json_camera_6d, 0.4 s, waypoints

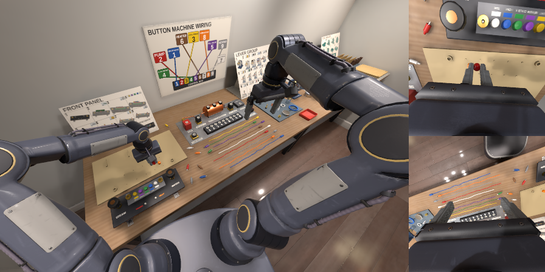R 222 -90 541, 0 66 75, -95 23 -20, 110. L -256 130 683, 0 65 76, -85 40 -34, 15. Base. Camera 705, 0 -66 -76
{"right": {"position": [0.222, -0.090, 0.541], "rotation": [0.309, 0.716, -0.626, -0.951, 0.231, -0.204], "gripper": 0.110}, "left": {"position": [-0.256, 0.130, 0.683], "rotation": [0.526, 0.647, -0.552, -0.851, 0.397, -0.345], "gripper": 0.015}, "base": [0.000, 0.000, 0.000]}

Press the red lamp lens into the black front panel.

{"right": {"position": [0.222, -0.090, 0.541], "rotation": [0.309, 0.717, -0.624, -0.951, 0.233, -0.203], "gripper": 0.110}, "left": {"position": [-0.265, 0.241, 0.591], "rotation": [0.526, 0.644, -0.556, -0.851, 0.397, -0.344], "gripper": 0.000}, "base": [0.000, 0.000, 0.000]}
